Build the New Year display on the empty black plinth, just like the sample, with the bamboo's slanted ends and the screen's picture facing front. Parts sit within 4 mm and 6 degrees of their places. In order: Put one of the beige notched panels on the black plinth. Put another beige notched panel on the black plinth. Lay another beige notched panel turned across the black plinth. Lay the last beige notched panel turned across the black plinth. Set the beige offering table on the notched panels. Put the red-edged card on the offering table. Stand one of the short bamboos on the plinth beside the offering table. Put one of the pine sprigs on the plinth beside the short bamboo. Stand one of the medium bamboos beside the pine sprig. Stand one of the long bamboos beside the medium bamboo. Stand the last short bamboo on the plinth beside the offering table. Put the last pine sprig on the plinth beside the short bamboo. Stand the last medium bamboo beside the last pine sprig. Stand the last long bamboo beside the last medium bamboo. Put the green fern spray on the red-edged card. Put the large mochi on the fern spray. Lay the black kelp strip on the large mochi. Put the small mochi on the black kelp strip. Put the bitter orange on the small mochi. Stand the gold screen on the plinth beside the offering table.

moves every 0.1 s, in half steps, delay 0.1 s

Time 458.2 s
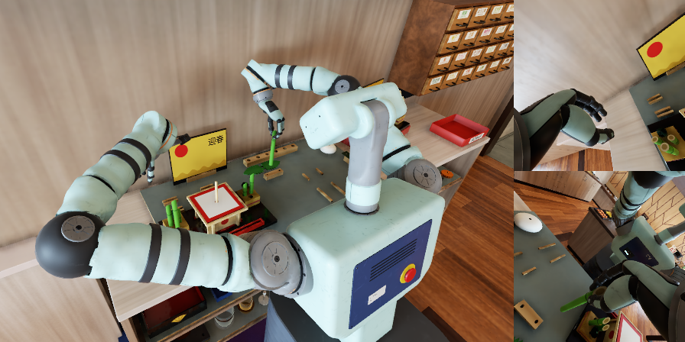C538 R522636473502600500566499425006t513530604i520548605m505549605e568588455 L434632408500600500579500439022t513478605i520443605m505443605e442590319

R490498418498434499500
R477500405498460499500
R461502403500488500500e463498464
R451508425e453516466
R449514449
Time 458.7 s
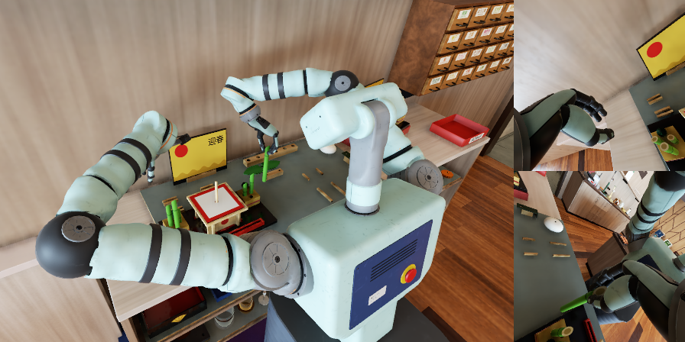C538 R514637450503600502590498457006t513530604i520548605m505549605e562581445 L434632408500600500579500439022t513478605i520443605m505443605e442590319

R457524470
R470530485
R486532492
R498532496
R503520499
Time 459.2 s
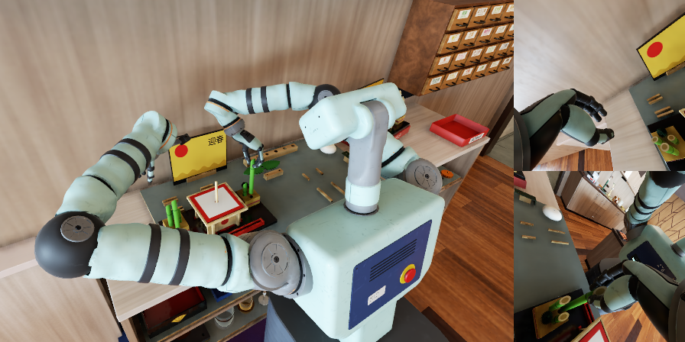C538 R504645444503600501590498456006t513530604i520548605m505549605e552589440 L434632408500600500579500439022t513478605i520443605m505443605e442590319

hold
hold
R504498498
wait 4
R507498500
hold
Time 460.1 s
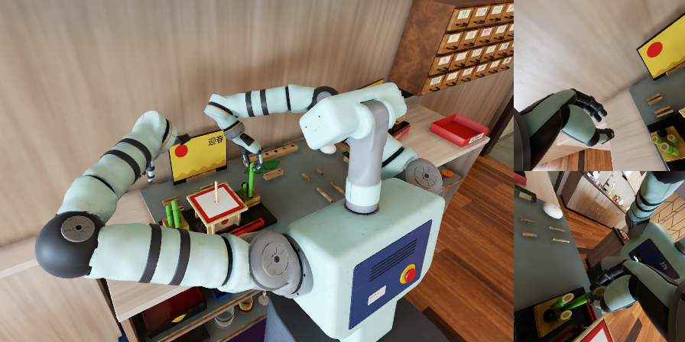C538 R504647444502600501590498456006t513530604i520548605m505549605e551591441 L434632408500600500579500439022t513478605i520443605m505443605e442590319

hold
R504498500
hold
hold
R506498497
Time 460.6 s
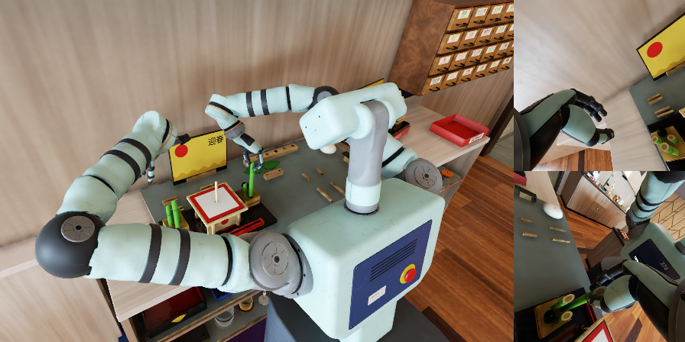C538 R505647444502600501590498456006t513530604i520548605m505549605e552591442 L434632408500600500579500439022t513478605i520443605m505443605e442590319

R506498494
R505498496
Rt501511496i498493497
R505500499
R505502499
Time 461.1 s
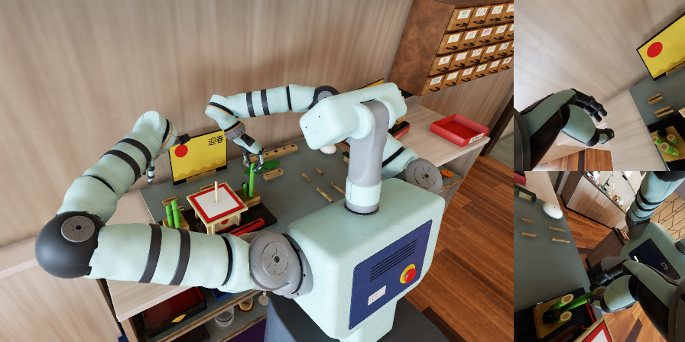C538 R505647444502600501590498456006t513530604i520548605m505549605e552590442 L434632408500600500579500439022t513478605i520443605m505443605e442590319

R504504498
R503508499
R504510500
R505496499
hold
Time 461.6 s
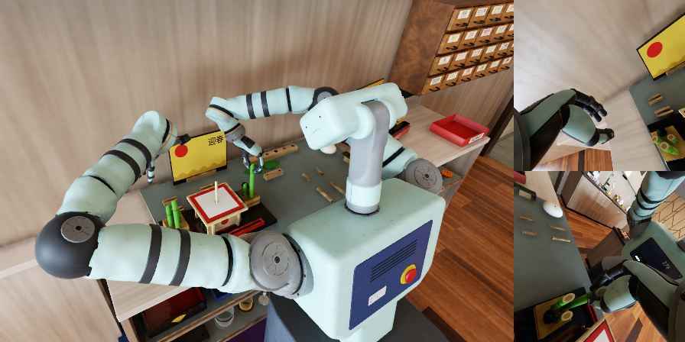C538 R505649443502600501590498456006t513530604i520547605m505549605e552591442 L434632408500600500579500439022t513478605i520443605m505443605e442590319

hold
Ri499495499
hold
hold
R503498502497500501500
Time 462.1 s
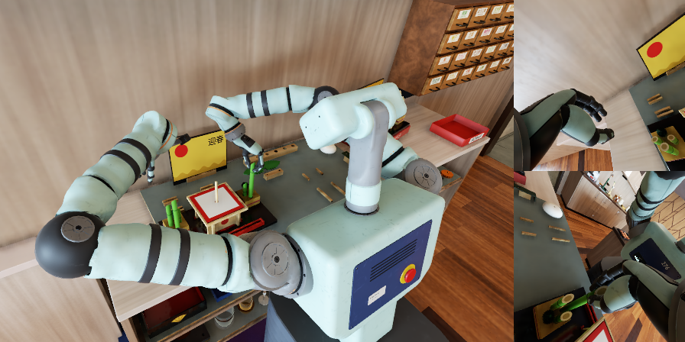C538 R505648443502600501590498456006t513530604i520547605m505549605e552591442 L434632408500600500579500439022t513478605i520443605m505443605e442590319

R502498504493502500500
hold
R503496499
R503496499499500502500
hold
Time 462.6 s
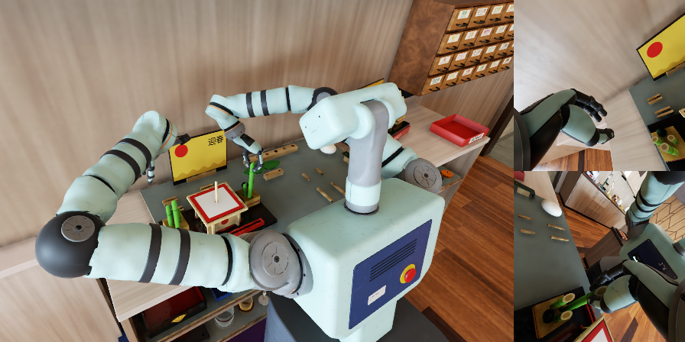C538 R505648444502600498589497455006t513530604i520547605m505549605e552592442 L434632408500600500579500439022t513478605i520443605m505443605e442590319

hold
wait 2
R505498499501500498500
R505498499502498497500
R504498498504498498500
R504498498504498498500
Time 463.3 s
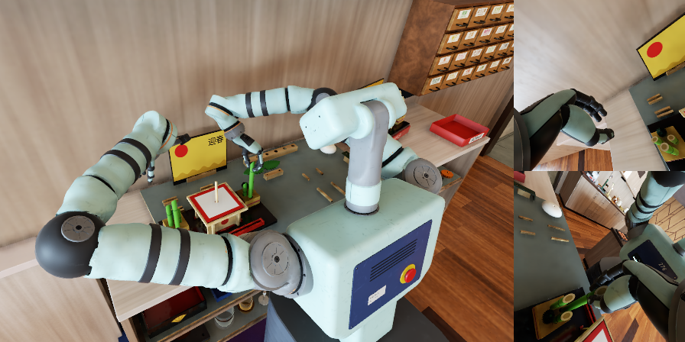C538 R505648444503600498590496456006t513530604i520547605m505549605e551592442 L434632408500600500579500439022t513478605i520443605m505443605e442590319

R505498499502498497500t500511497
hold
R504498498501500498500
hold
hold
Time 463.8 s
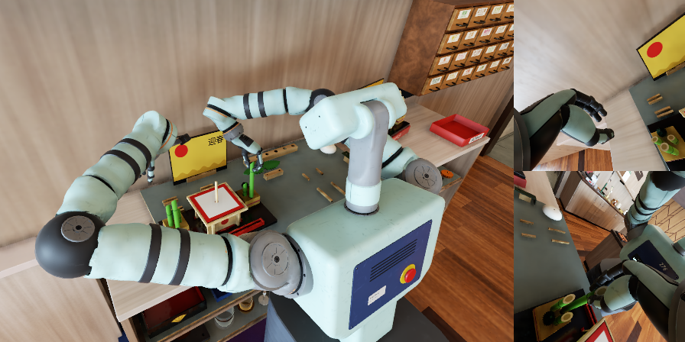C538 R505648444506600500590495457006t512530605i520547605m505549605e550592440 L434632408500600500579500439022t513478605i520443605m505443605e442590319

R505498499
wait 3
R503498499
hold
R503498499
R502498501
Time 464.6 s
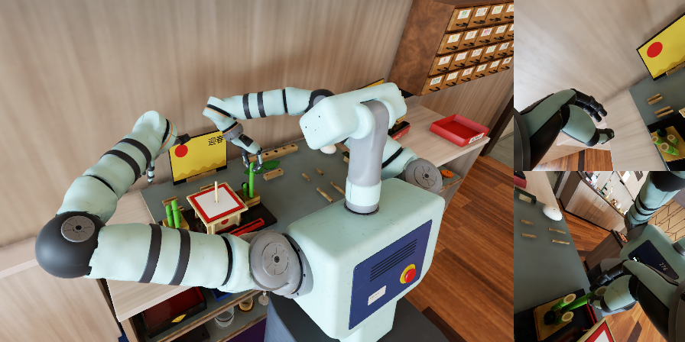C538 R504648444506600500590495456006t512530605i520547605m505549605e549592440 L434632408500600500579500439022t513478605i520443605m505443605e442590319

hold
R504500498
R505502499
R505504499
R505506499
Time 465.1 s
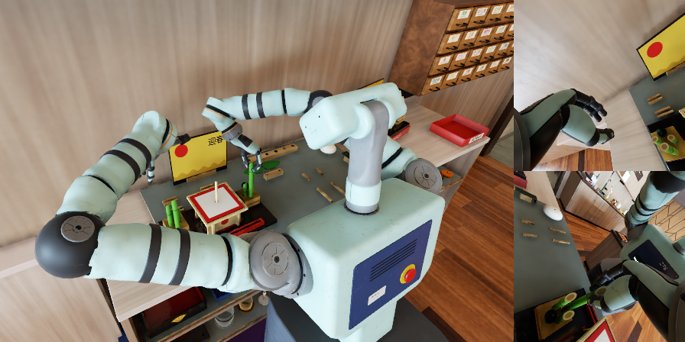C538 R504649445506600500590495457006t512530605i520547605m505549605e549593439 L434632408500600500579500439022t513478605i520443605m505443605e442590319

R506506497501502503500
R506506497
R505508499
R505508499500502500500
R506508497502504501500
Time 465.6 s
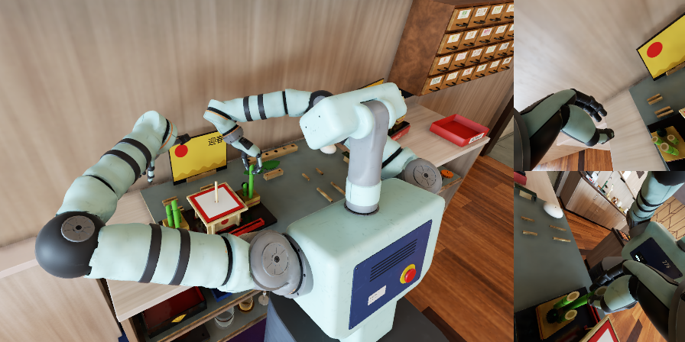C538 R504651445505600500590496456006t512530605i520547605m505549605e550594441 L434632408500600500579500439022t513478605i520443605m505443605e442590319

R506508497
R505508499499502502500
R505508499499502502500
R505508499
R505508499
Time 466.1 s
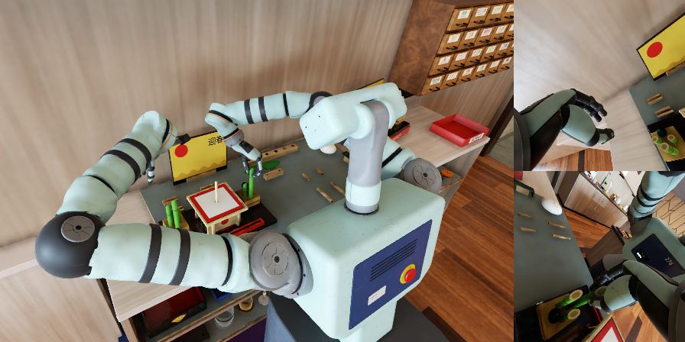C538 R505654444504600501588497453006t512530605i520547605m505549605e551595443 L434632408500600500579500439022t513478605i520443605m505443605e442590319

R504508498
R504508498
R505506499
R505502499
hold
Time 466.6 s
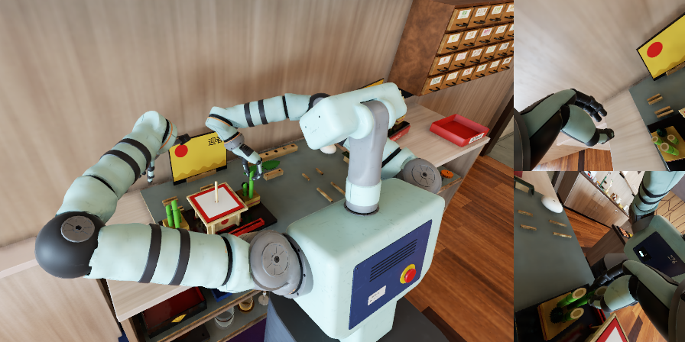C538 R505657444504600501588497453006t512530605i520547605m505549605e551597444 L434632408500600500579500439022t513478605i520443605m505443605e442590319

R503498499
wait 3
Rt500506498i499497499m500497499
Rt500499500i500499500m500499500
Ri500501500m500501500
Rt500499500i500502500m500502500
Rt500498500i500503500m500503500
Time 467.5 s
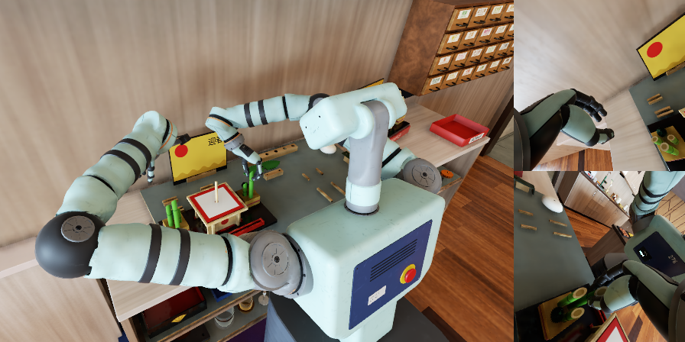C538 R505657444504600501588497453009t512528605i520548605m505551605e550597444 L434632408500600500579500439022t513478605i520443605m505443605e442590319

Rt500497500i500503500m500503500
Rt500494500i500508500m500507500
Rm500505500
Rt501497500m501503500
hold
hold
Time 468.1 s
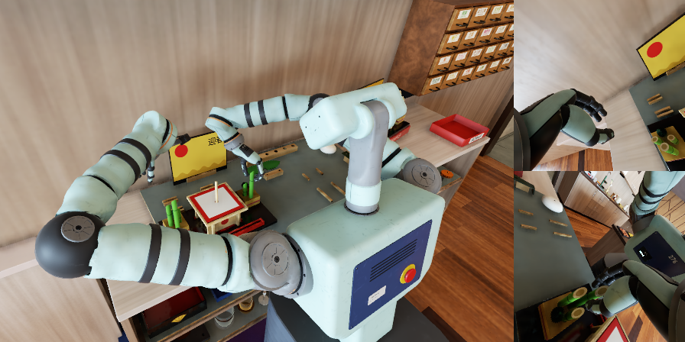C538 R505657444504600501588497453022t513522605i520557605m505557605e550597444 L434632408500600500579500439022t513478605i520443605m505443605e442590319

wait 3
R505476499
R505454499
R505450499502498501500
R506454501502496501500
R507466511500492500500
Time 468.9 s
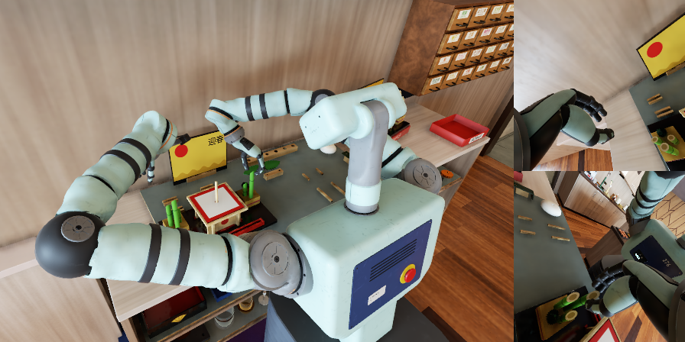C538 R505650444503600501589497454022t513522605i520557605m506557605e551593442 L434632408500600500579500439022t513478605i520443605m505443605e442590319

R509482524503484499500
R512498535504472500500
R515510546504458500500t500505500i500497500m500497500
R517520554507442500500i500495500m500495500
R518524557511430502500t500503500i500499500m500499500
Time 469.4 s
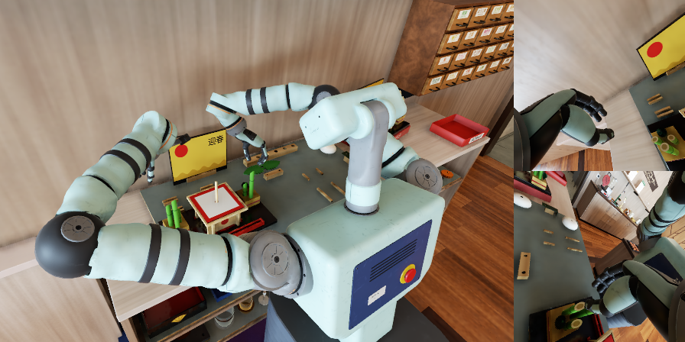C538 R507647453503600504597498475021t513523605i520556605m506556605e551589440 L434632408500600500579500439022t513478605i520443605m505443605e442590319

R518524557510424503500t500507498i500497499m500497499
R517522554509422505500t500501500i500498500m500498500
R516522551509422505500
R516522549508422507500
R515524546507420508500t500499500
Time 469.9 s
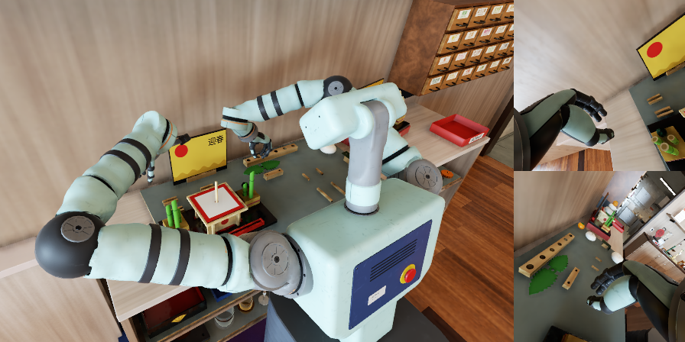C538 R510654469495599511590500544012t513528604i520552605m506552605e560584446 L434632408500600500579500439022t513478605i520443605m505443605e442590319

R515524546506420510500
R515526546503422511500
R515528546501422510500
R513530545500422512500
R514536548498422511500
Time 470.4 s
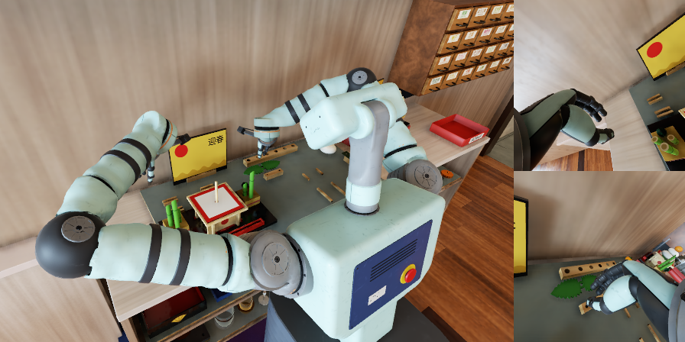C538 R513662482480598505534502594012t513527604i520551606m506551605e580583459 L434632408500600500579500439022t513478605i520443605m505443605e442590319

R514542548497422510500
R514550548496424511500
R511558544497432510500
R510560534498444508500
R507550520496462507500
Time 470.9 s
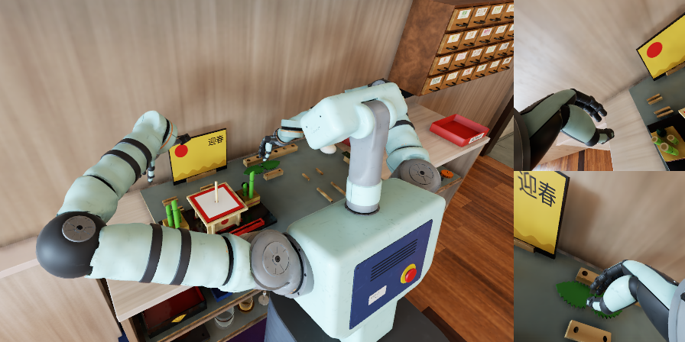C538 R516676494476596486464505593012t513527604i520551606m506551605e601597471 L434632408500600500579500439022t513478605i520443605m505443605e442590319

R504536509497480505500
R503520502
R501506498499498502500
hold
hold
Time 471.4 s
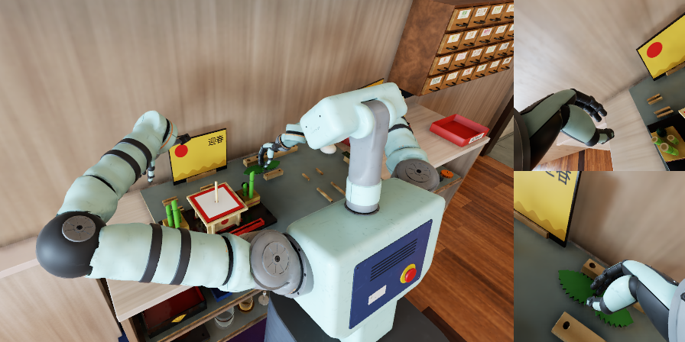C538 R517685496477595479446505584012t513527604i520551606m506551605e603604473 L434632408500600500579500439022t513478605i520443605m505443605e442590319

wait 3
R501496498
hold
hold
R500506496
R500516496
R502516497
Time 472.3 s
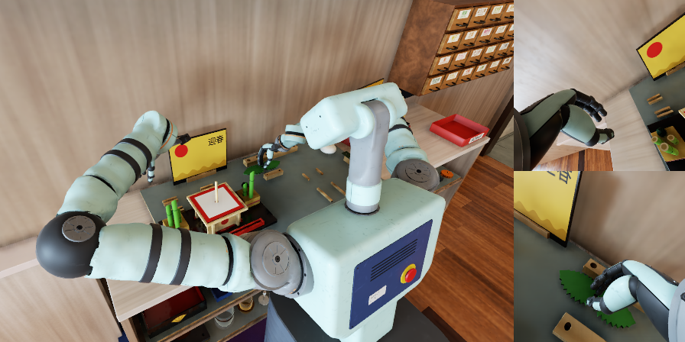C538 R516686496476595479446505584012t513527604i520551606m506551605e603605473 L434632408500600500579500439022t513478605i520443605m505443605e442590319

R502512497
R496506491
R488502484
R477500475m500501501
R468500467m500502501
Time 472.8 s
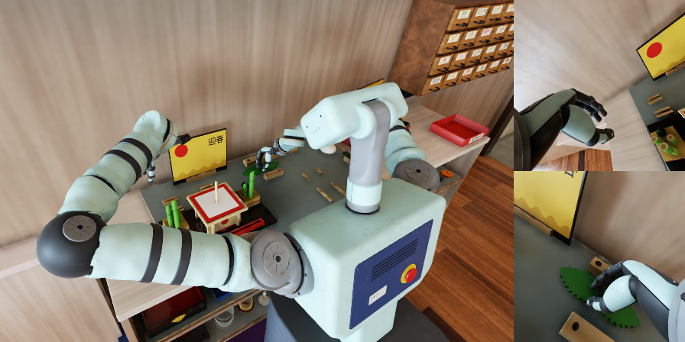C538 R514688494476595479446505584011t513527604i520551606m505550604e601607474 L435632408500600500579500439022t513478605i520443605m505443605e442590319

R465500465
R465500465m500503502
R466500466500500500500
R470500468m500504502
R477500475m500504502
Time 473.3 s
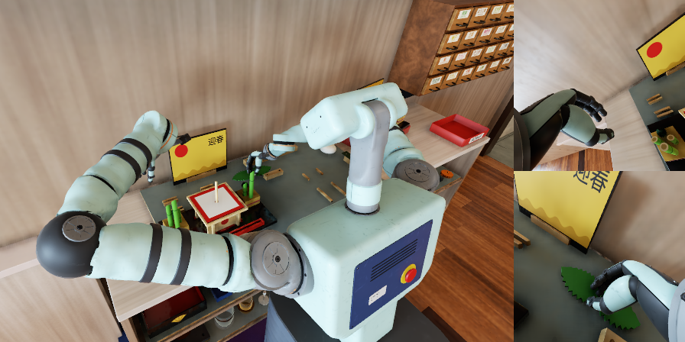C538 R505688486476595479446505584011t513527604i520551606m505550604e593608473 L434632408500600500579500439022t513478605i520443605m505443605e442590319

R484500484m500505503
R492496490
R499492495499500502500t500497500i500503500m501508503
R501490503498502508500t500492500i500508500m501514501
R501486510497502517500t500489500i500511500m501517500
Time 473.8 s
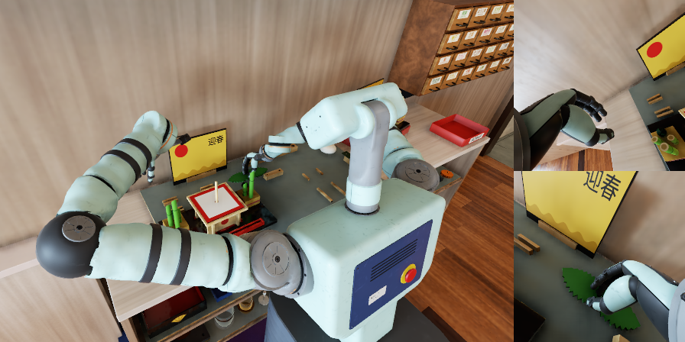C538 R502687484475595479447505584015t513526604i520553606m505555607e590608472 L434632408500600500579500439022t513478605i520443605m505443605e442590319

R501482514496502523500m500513499
R503478515496504523500m500502499
R504476509m500496499
R503478499
R502486497499500502500
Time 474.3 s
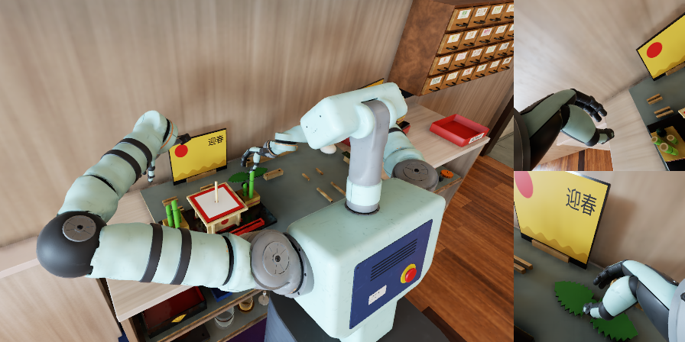C538 R501682487461589478448499586035t513516604i520563606m506565605e597611474 L435632408500600500579500439022t513478605i520443605m505443605e442590319

R501494498
hold
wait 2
Rt500497501i499504501m499496498
Rt500489501i498513501m498483489
Rt500480500i496521500m499477475
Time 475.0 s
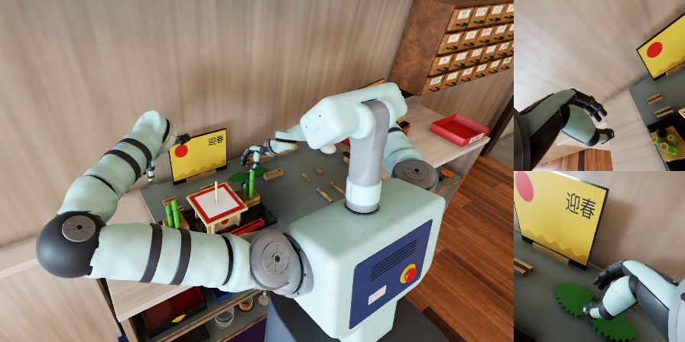C538 R501681487460589477448499586035t513515605i520563606m506563605e598610474 L434632408500600500579500439022t513478605i520443605m505443605e442590319

Rt500478498i494521497m500478463
Rt500483498
Ri496506498
Rm500498494
Rm500500496
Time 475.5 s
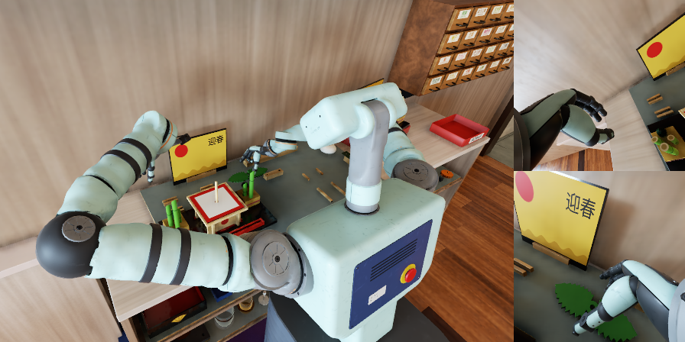C538 R501681487460589477448499586058t512491604i513585605m505536567e598611474 L434632408500600500579500439022t513478605i520443605m505443605e442590319

Ri500502499
hold
hold
Rt500508501i500496501
Rt500511497i500492495
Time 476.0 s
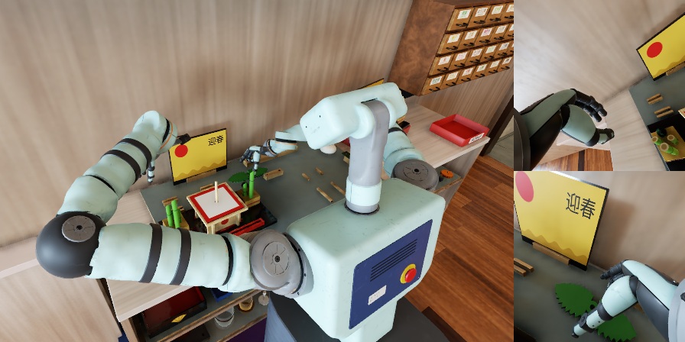C538 R501681487460589477448499586059t512490603i513586605m505536563e598611474 L434632408500600500579500439022t513478605i520443605m505443605e442590319

Rt500514491i500489490
Rt500512488
Rt500510489i500492489
Rt501510494i501490494
Rt500502499i500498499m500500499
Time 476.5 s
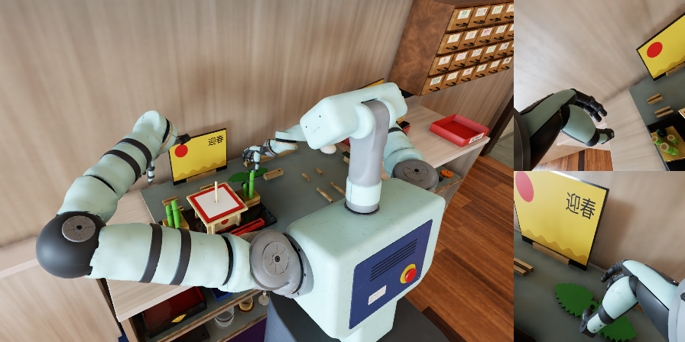C538 R501681487460589477448499586034t513508594i513572595m505537563e598611474 L434632408500600500579500439022t513478605i520443605m505443605e442590319

Rt500498500i500501499
Rt500502499i500498499
Rt500500499i500498498
Rt500504498i501496498m500500498
Rt500500499i500498500m500500501
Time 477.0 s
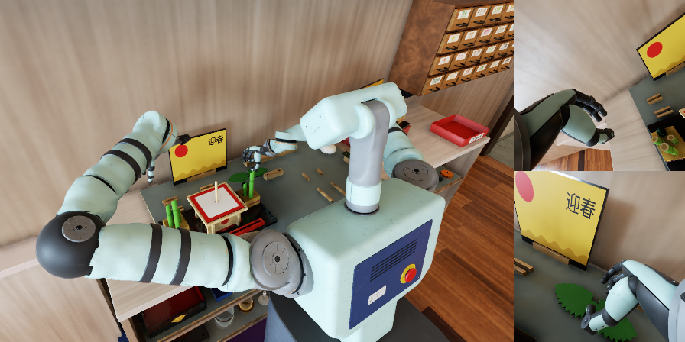C538 R501681487460589477448499586027t513512591i513566592m505537562e598611474 L434632408500600500579500439022t513478605i520443605m505443605e442590319

Rt500501499i500499500m500500501
Rt500503500i500497500m501500500
Rt500503500i500499500m500500501
Rt500501500i500498500m500500499
R503502499500502500500i500501500m500500501
R505516499502506501500t501500500
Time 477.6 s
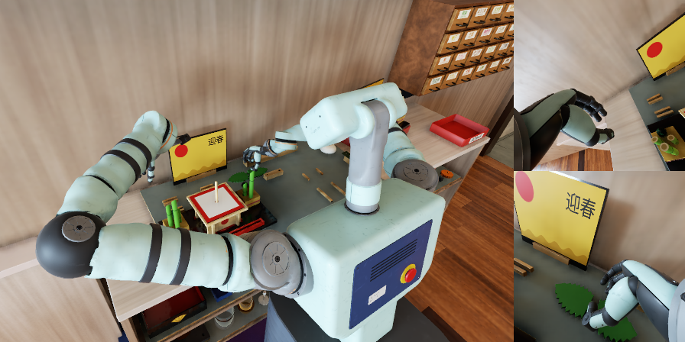C538 R501682487460589477449499586022t513515590i514562591m505536562e598611474 L434632408500600500579500439022t513478605i520443605m505443605e442590319

R505532499502506501500t500501500i500501500
R504542500500504500500
R504540500
R504528498500502500500
R501516498
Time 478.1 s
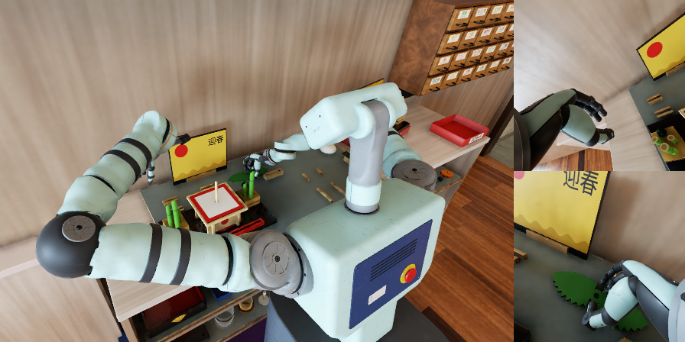C538 R501691487460589479452499588022t513516590i514563591m505537563e597618475 L434632408500600500579500439022t513478605i520443605m505443605e442590319

hold
hold
R503500499t500502500i500498500
Rt501505500i501495500
hold
Ri500495500
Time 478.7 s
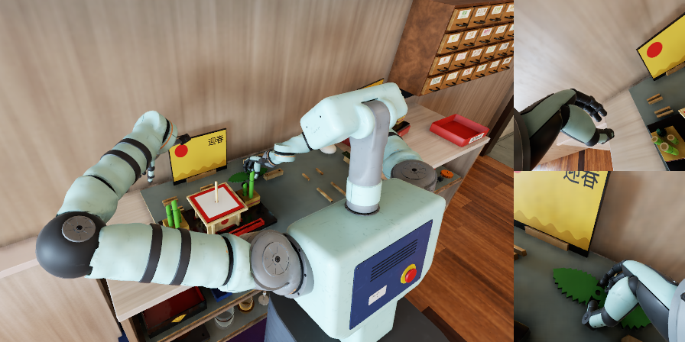C538 R502693487460589479452499588020t514516590i514562591m505537563e597620475 L434632408500600500579500439022t513478605i520443605m505443605e442590319

Ri500495500
hold
Rt500502500i501495500
Rt500503500i501495500
Rt500504500
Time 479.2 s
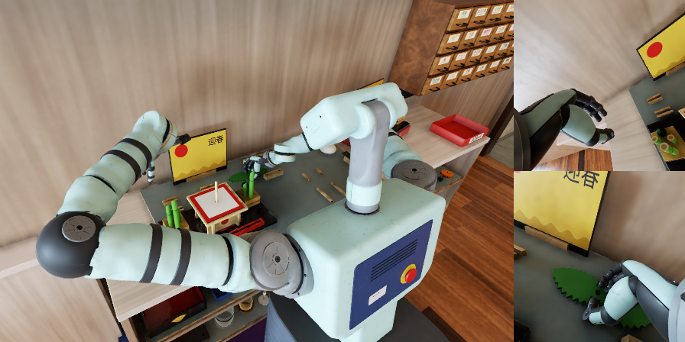C538 R502693487460589479452499588013t515520590i515555591m505537563e597620475 L434632408500600500579500439022t513478605i520443605m505443605e442590319

Rt500504500i500501500
Rt499502500i499500500
Ri500497499m500500499
Rt499502499i500495498m500500497
R501492498i501495498
R501488498t500503499i501495498m500500497
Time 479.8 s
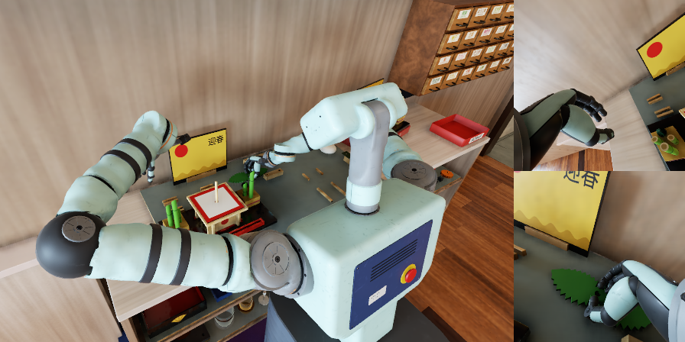C538 R501693487460589479452499588009t515523590i515552591m505537561e597620475 L434632408500600500579500439022t513478605i520443605m505443605e442590319

R503484499t500502499m500500497
R503482499t500501499i501497499
Ri500497499m500500498
hold
R503496499
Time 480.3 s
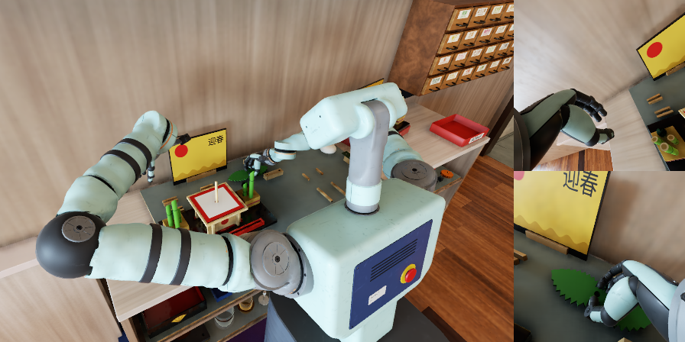C538 R501690487460589479452499588009t515523591i515552592m505537557e597618475 L434632408500600500579500439022t513478605i520443605m505443605e442590319

hold
hold
R502476497e495480497
R500452493
R494428475500498500500
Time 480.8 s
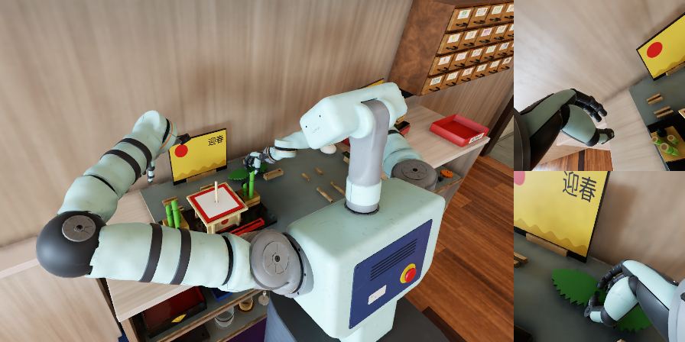C538 R501687487459589479452498588009t515523591i515552592m505537557e597616475 L434632408500600500579500439022t513478605i520443605m505443605e442590319

R488410458
R480406440498498499500
R474410422497496498500
R469418410497496498500t500503499i501496499
R468424405498496499500i501496498m500500499
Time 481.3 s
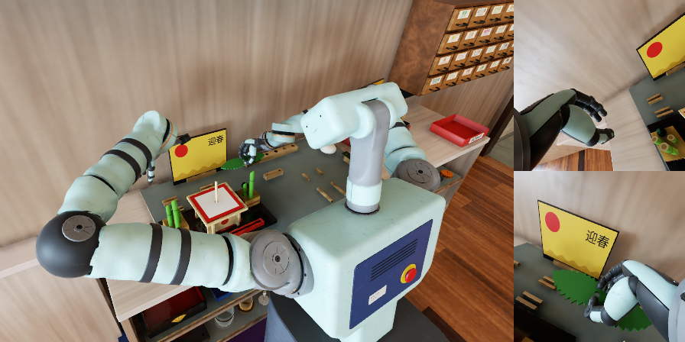C538 R495663471460589477450500587009t515523591i515552592m505537557e595600471 L434632408500600500579500439022t513478605i520443605m505443605e442590319

R465430401498496499500t500504498i501495498m500501498e454452468
R465436398496494500500t499503498e449454464
R465438398m500501498
R466440399498496499500t500504498
R469452403498496499500t500504498m500500498
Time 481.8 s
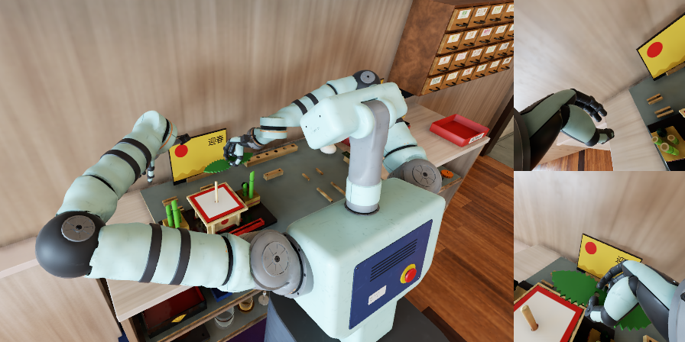C538 R485646444462589474447502585009t515523591i515552592m505538555e583586462 L434632408500600500579500439022t513478605i520443605m505443605e442590319

R471466411
R478494431497498501500
R486518452
R494528475
R500528493t500502498i501496498
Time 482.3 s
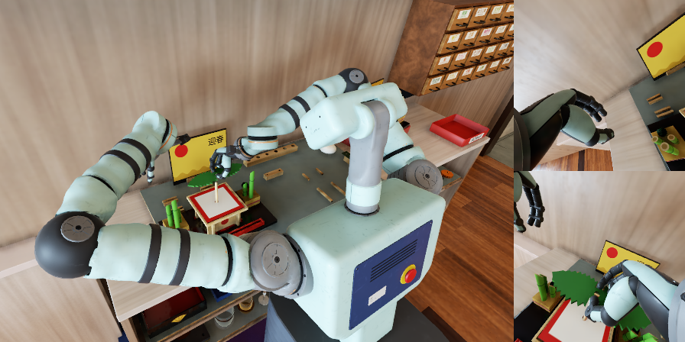C538 R478644424463589472446504584009t515523591i515552592m505538553e570581452 L434632408500600500579500439022t513478605i520443605m505443605e442590319

R503516499t499501499i500497499m500500502
R504504500
Rm500499503
R503498499
hold
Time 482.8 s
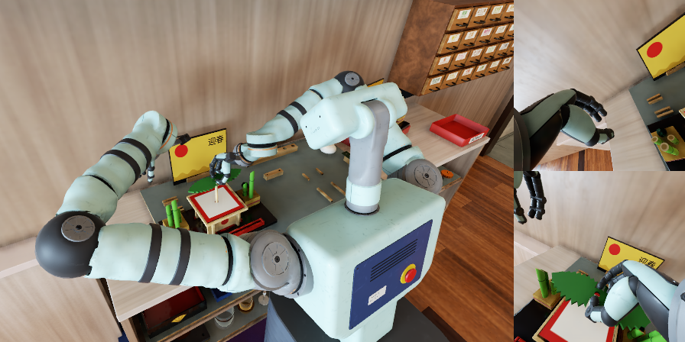C538 R477647424463588472445504584009t514523591i515552592m505537555e568584452 L434632408500600500579500439022t513478605i520443605m505443605e442590319

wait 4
R504496500
hold
hold
hold
R504496498501500503500
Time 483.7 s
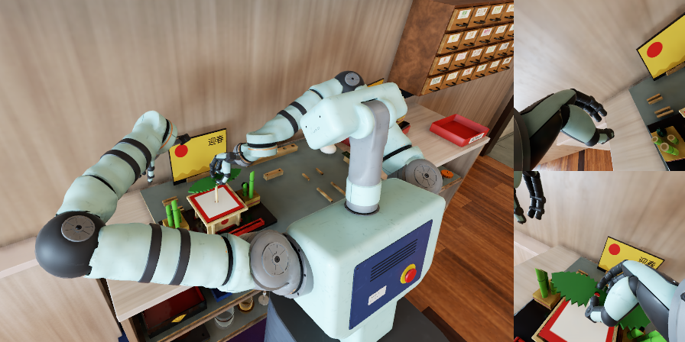C538 R478647424463588472445504584009t514523591i515552592m505537556e568584452 L434632408500600500579500439022t513478605i520443605m505443605e442590319

R505494499502502508500
R504494500502502508500
R504496500502502508500
R504498500501502505500
R504498498501502503500
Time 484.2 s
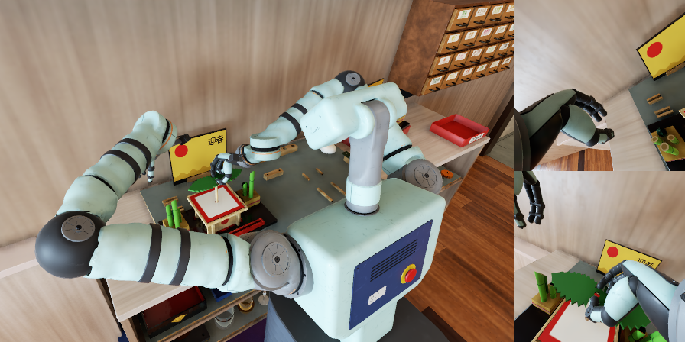C538 R478647424457586474447499585009t514523591i515552592m505537556e569584453 L434632408500600500579500439022t513478605i520443605m505443605e442590319

hold
R503496499
hold
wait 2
R503498499501500503500
hold
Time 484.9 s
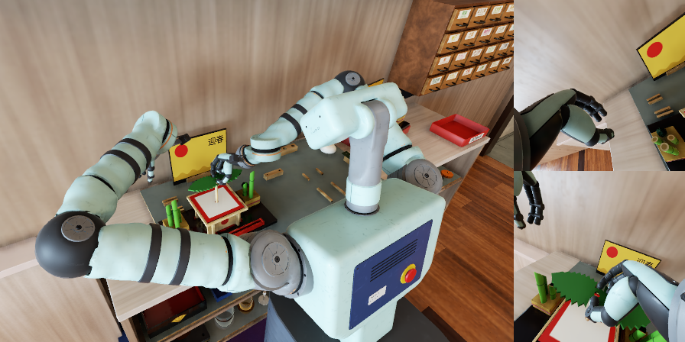C538 R478647424456586475447498585009t514523591i515552592m505537556e568584453 L434632408500600500579500439022t513478605i520443605m505443605e442590319

R502500501
R502502501
R503506499
R504510498
R503520499
